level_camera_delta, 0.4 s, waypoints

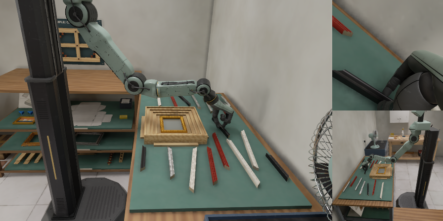R 323 574 1145, 3 100 1, 99 -3 15, 2, tips 19 41 148, 22 72 150, 8 52 79, -13 49 71. Base. Camera 614, 1 40 92, 100 -4 0

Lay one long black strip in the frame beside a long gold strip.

R500471504500496500498t502517495i502483494m500501497r500501498 B500500500
